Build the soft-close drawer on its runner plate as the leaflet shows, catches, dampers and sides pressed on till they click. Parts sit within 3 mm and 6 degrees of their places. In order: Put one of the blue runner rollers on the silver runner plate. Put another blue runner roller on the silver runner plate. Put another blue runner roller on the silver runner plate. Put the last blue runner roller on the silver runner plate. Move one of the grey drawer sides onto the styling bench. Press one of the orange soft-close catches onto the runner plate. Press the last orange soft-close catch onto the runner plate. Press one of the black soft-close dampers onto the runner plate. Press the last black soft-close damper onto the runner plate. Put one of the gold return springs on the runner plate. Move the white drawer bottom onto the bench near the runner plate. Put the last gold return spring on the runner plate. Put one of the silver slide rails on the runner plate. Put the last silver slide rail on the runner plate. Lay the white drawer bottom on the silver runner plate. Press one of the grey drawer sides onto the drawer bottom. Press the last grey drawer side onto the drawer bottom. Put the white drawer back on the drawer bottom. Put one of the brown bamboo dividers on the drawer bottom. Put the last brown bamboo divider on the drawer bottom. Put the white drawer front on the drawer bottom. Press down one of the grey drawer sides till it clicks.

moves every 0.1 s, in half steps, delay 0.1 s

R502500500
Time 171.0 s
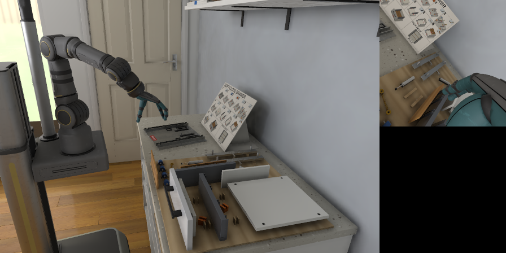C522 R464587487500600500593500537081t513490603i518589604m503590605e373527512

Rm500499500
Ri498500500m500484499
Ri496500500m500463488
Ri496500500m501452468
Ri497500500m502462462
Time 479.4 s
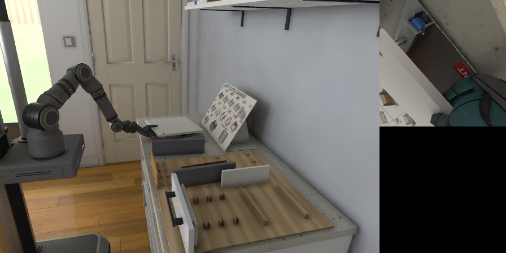C522 R454639596584467543531594512009t513538603i517559604m504559605e374561556

R502508498
R502506500500500502500
hold
R500502500
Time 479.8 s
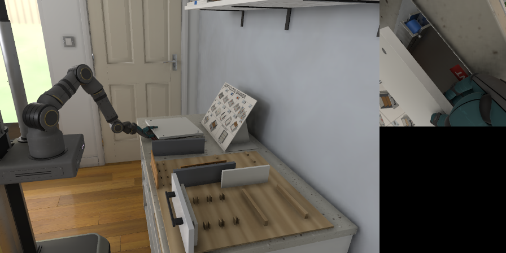C522 R454641596584468543530595512008t513538603i517559604m504559605e374562556

R500500498500500498500
R500498498
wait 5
R502496498
hold
hold
R498496496501504508500t500513493i500493498m500496499
R497496494500506516500t500501500i500499500m500499500
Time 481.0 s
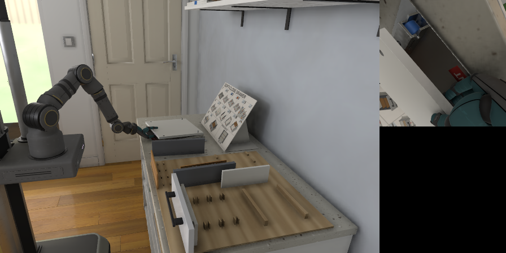C522 R454642596585469544529595511009t513538603i517559604m504559605e374562556

R498496496495506527500t500499500i500501500m500501500
R502496498488504534500t500498500i500501500m500502500
R504496500482502540500t500498500i500502500m500502500
R508496501479500545500t500497500i500502500m500502500
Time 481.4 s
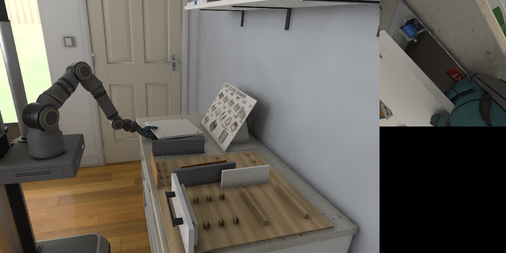C522 R454642596589480542518598508012t513537603i517561605m504562605e374558554

R508498501479500547500t500486501i500507501m500507500
R508498503479500549500t500483501i500508500m500507499
R508500503481500544500t500484501i501508500m500506499
R507500505482500540500i501505500
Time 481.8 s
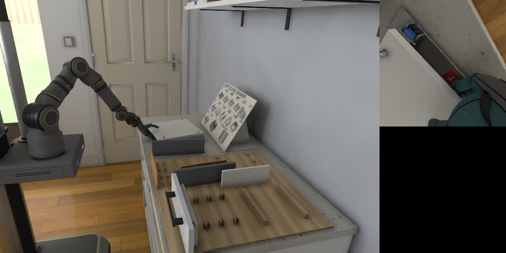C522 R455643596591506542495600496030t513527604i517569605m503569605e372553551

R505502506487500532500t500495500i500499500m500499500
R500504504491500523500i500496500m500497500
R487504493i500493500m500496501
R470502483i500494500m500496500
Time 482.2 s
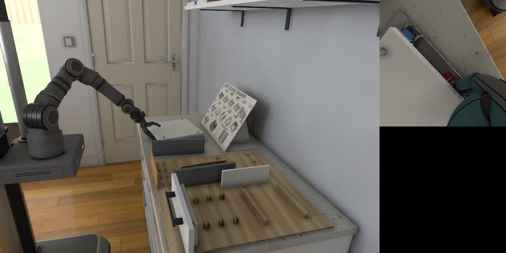C522 R456644597587527541476596489041t513517604i518571605m503570605e366557556

R451500473i500495500m500495500
R436494469i500495500m500495500
R436480467i500497500
R440464470
